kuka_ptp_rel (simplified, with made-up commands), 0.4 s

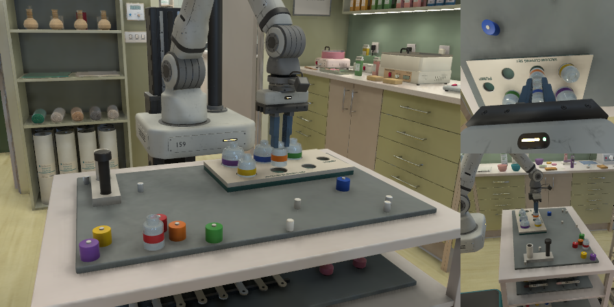R joints -14 22 118 0 40 12, 499 112 102, 0 0 -100, 5 -100 0, 19. Torso joints 520. Base. Camera 1320 -330 351, -89 35 -29, 36 93 1

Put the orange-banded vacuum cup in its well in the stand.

PTP_REL {A1 0.08, A2 0.26, A3 0.11, A4 0.00, A5 -0.37, A6 -0.08}
GRIP(15.8)
